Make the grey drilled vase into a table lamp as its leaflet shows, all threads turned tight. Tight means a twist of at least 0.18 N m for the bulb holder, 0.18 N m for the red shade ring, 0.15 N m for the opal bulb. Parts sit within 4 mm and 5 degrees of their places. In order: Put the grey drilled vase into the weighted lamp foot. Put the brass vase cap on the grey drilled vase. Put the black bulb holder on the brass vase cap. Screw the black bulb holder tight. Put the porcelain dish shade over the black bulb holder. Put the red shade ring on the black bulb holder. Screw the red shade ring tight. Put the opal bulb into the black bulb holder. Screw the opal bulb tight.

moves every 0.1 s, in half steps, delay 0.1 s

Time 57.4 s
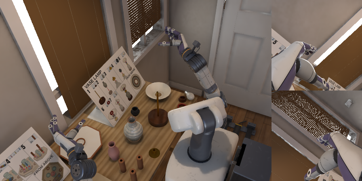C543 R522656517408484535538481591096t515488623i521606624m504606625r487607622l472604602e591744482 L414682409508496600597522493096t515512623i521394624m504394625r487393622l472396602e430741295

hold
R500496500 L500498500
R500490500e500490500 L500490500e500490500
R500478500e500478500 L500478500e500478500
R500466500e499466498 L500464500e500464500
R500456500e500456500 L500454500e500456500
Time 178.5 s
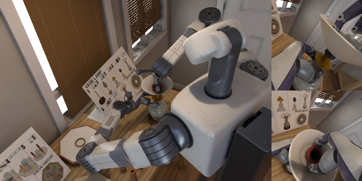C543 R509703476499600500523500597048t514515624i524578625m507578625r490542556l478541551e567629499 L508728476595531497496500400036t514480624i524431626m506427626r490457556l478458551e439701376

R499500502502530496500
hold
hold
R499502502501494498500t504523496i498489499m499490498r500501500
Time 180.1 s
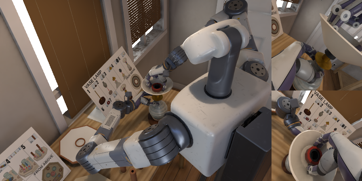C543 R509702476501600501405501532063t515508624i524586626m507586625r490540565l478540557e603624500 L508728476595531497496500400036t514480624i524431626m506427626r490457556l478458551e438701376

R497496501499420502500r500500501l501500502e523474489
R498498504499428502500
R498500504499434502500e511524505
R499502502497434501500e514570518
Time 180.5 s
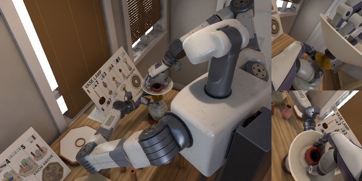C543 R508702476500600501402500479062t515508624i524586626m507585625r490540566l479540559e606622499 L508728476595531497496500400036t514480624i524431626m506427626r490457556l478458551e439701376

R500504500498426499500l500499500e512602526
R500502500500418500500e493606523
R500502500500410500500e471596519
R500502500500396500500
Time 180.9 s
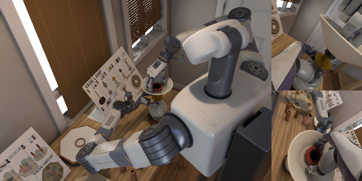C543 R509702476500600501427501432062t515508624i524586626m507585625r490540566l479539559e605640503 L508728476595531497496500400036t514480624i524431626m506427626r490457556l478458551e438701376

R500502500500382500500
R501504498500374500500e397528507
R500504500500386500500
R500502500500426500500
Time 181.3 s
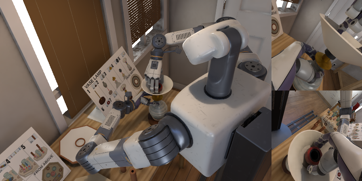C543 R509703476499600500493500400062t515508624i524586626m507585625r490540566l479539559e589648505 L508728476595531497496500400036t514480624i524431626m506427626r490457556l478458551e439701376

hold
R502500501501494498500
hold
hold
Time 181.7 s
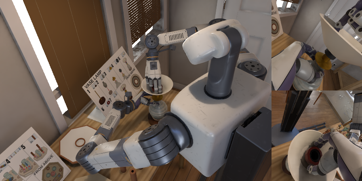C543 R509703476500600500500500400062t515508624i524586626m507585625r490540566l479539559e585648505 L508728476595531497496500400036t514480624i524431626m506427626r490457556l478458551e439701376

hold
hold
R500500500500506500500t500508500i500492500m500492500
R500500500500512500500t500512500i500489500m500488500
R500500500500518500500t500511500i500489500
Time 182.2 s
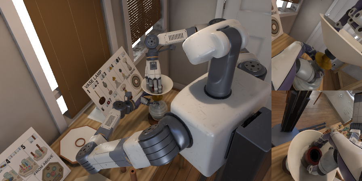C543 R509703476500600500497500400052t515513625i524579626m507579626r490540566l479539559e586648505 L508728476595531497496500400036t515480624i524431626m506427626r490457556l478458551e439701376

R500502500500526500500t500505499i499501499m499500499e526494501
R500502500500560500500t502515498i499498499m499496498r500500497l501501498
R500502500500596500500t502524496i498494499m499491497e585480498
R500502500500618500500i499492499r500500497l501500497
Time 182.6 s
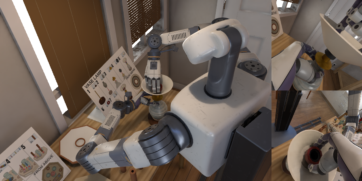C543 R509703476500600500471501404050t515514624i524579625m506579625r490540564l479539558e594647505 L508728476595531497496500400036t515480624i524431626m506427626r490457556l478458551e439701376

R500502500501622503500t502526495i499488499m500486497r500500497l500500498e587462488
R498502499501608503500l500500498e566454487
R500502500499592502500r500500497l500500498
R500502500499582502500r500500497l501501498
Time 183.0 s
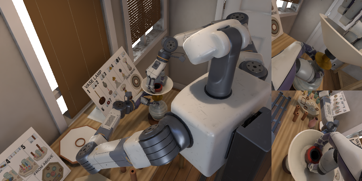C543 R509703476500600501411501454048t515514624i524578625m506578625r490540561l479539555e608639503 L508728476595531497496500400036t514480624i524431626m506427626r490457556l478458551e439701376

R500502500500578500500e509454491
R501502498500576500500r500501497l500501498
R500502500500574500500
R500504500500578500500
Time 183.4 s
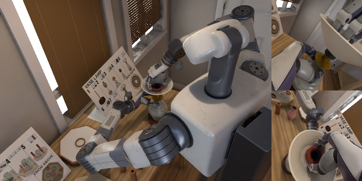C543 R509703476500600500400500502048t514515624i524578625m506578625r490541557l479541552e609633501 L508728476595531497496500400036t514480624i524431626m506427626r490457556l478458551e439701376

R500504500500588500500r500501499l500501499e459502507
R499502502500598500500
R499502502500610500500 Lt503474493
R499502502500620500500r499501499e380496505
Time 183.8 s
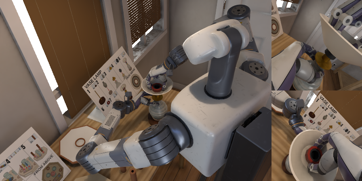C543 R509703476500600500414500550048t514515624i524578625m506578625r490542557l478542551e599633503 L508728476595531497496500400036t514480624i524431626m506427626r490457556l478458551e438701376

R499502502501626498500
R499502502501630498500e356498487 L500502500
R500504500501630498500e365490476
R500504500501628498500e377456462
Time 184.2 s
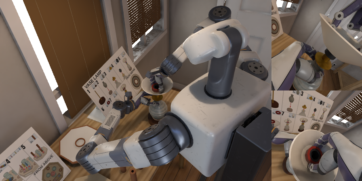C543 R509703476499600499476500597048t514515624i524578625m506578625r490542556l478542551e575632501 L508728476595531497496500400036t514480624i524431626m506427626r490457556l478458551e439701376

R500502500502596496500e408448461
R500502500500552496500
R502502501
R502502501499504497500
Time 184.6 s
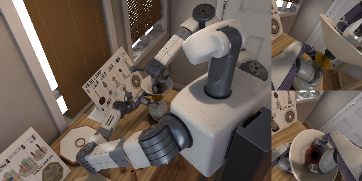C543 R509703476499600500529500596048t514515624i524578626m506578625r490542556l478542551e564626497 L508728476595531497496500400036t514480624i524431626m506427626r490457556l478458551e439701376

hold
hold
R500502500500494500500t502517497i499492499m500491498
R501502503500488500500t501504500i500498500m500498500
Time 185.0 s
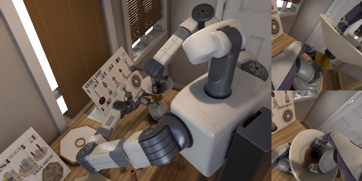C543 R509703476500600501529500596049t514515624i524578626m506578625r490542556l478542551e563626496 L508728476595531497496500400036t514480624i524431626m506427626r490457556l478458551e439701376

R501502503500482500500t500498500i500502500m500501500
R499502502500474500500t499497500i500504500m500504500
R500500500500440500500t499495500i500507500m500507500r500500501l500500501e542488509
R500498500500404500500t500495500m500506500r500500503
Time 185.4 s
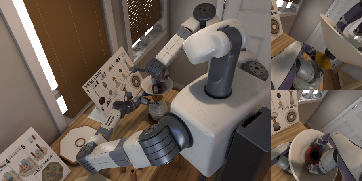C543 R508704476500600500510500600057t514510624i524582626m506582625r490542556l478542552e567625497 L508728476595531497496500400036t514480624i524431626m506427626r490457556l478458551e439701376

R500496500500378500500t500497500m500503500r500499503l501497504e609484518
R500496500500374500500r500498507l500499503
R500494500500372500500t500501500l501497504e636502511
R500494500500372500500r500500504
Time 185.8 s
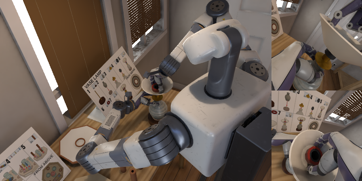C543 R508703476500600500444500583063t514507624i524585626m506585625r490540562l478540555e588624501 L508728476595531497496500400036t514480624i524431626m506427626r490457556l478458551e439701376

R500494500500384500500r500500502l501499503e608500496
R500496500499398502500r500500502e572482488
R498496499499410502500
R497498501499422502500l500501501
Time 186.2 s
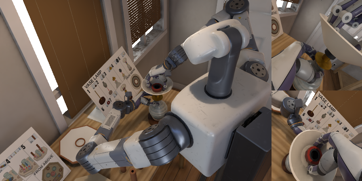C543 R509702476501600501403501525062t514508625i524585626m506585625r490540565l479538558e603621499 L508728476595531497496500400036t514480624i524431626m506427626r490457556l478458551e439701376

R497498501499432502500
R498500504499438502500l500500501e514518504
R498500504499436502500e516560517
R499502502500430500500e512600526
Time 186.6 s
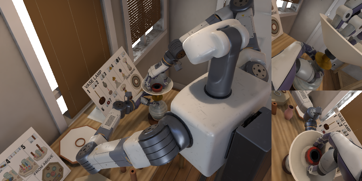C543 R508702476500600501403500476062t514508625i524585626m506585625r490540566l478539559e606624500 L508728476595531497496500400036t514480624i524431626m506427626r490457556l478458551e439701376

R500502500498420499500e499608526
R501504498498412499500e481604522
R500502500500398500500
R500504500500382500500
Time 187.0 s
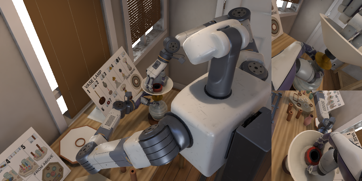C543 R509703476501600501430501428062t514508625i524585626m506585625r490540566l478539559e603642504 L508728476595531497496500400036t514480624i524431626m506427626r490457556l478458551e438701376

R500504500500374500500
R500504500498380499500e395516502
R500502500500418500500
R500500500500460500500
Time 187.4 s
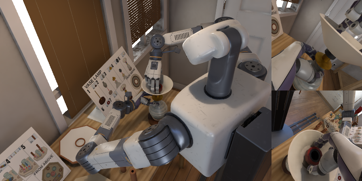C543 R509703475500600500491500400062t514508625i524585626m506585625r490540566l478539559e586647505 L508728476595531497496500400036t514480624i524431626m506427626r490457556l478458551e438701376

hold
hold
hold
R497500501501506498500t501511500i500489500m500488500
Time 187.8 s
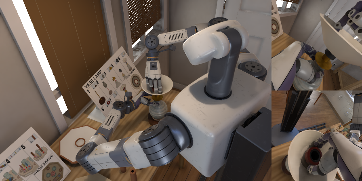C543 R509703475499600500500500400062t514508625i524585626m506585625r490540566l478539559e585647505 L508728476595531497496500400036t514480624i524431626m506427626r490457556l478458551e438701376

R499500502501512498500
R500500500500518500500t500510500i500490500m500493500
R500502500502526501500t501505499i499501499m500501499
R500502500502560501500t502515498i499497499m500497498r500500497l501501498
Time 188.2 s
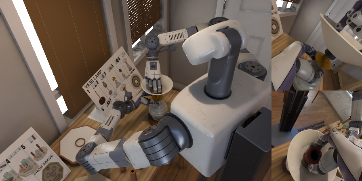C543 R509703475500600500492500400050t514512625i525578626m506578626r490540566l478539559e587647505 L508728476595531497496500400036t514480624i524431626m506427626r490457556l478458551e438701376

R500502500502596501500t503524496i498492499m500492497e587488499
R500502500499620502500i499491499m500491498r500500497l501501497
R500500500499622502500t502526495i499487498m500487497r500500497e587454488
R498502499499608502500i499486498l501500498
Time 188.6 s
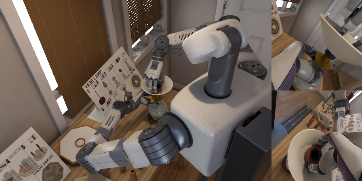C543 R509703476501600501430501429048t514515624i524579625m506578625r490540562l479540556e603643504 L508728476595531497496500400036t514480624i524431626m506427626r490457556l478458551e439701376

R498502499501592503500r500500497l500500498e540444486
R500502500501580503500t503526495l500500498
R500502500500574500500i498488498r500501497l500500498e507450490
R500502500500572500500
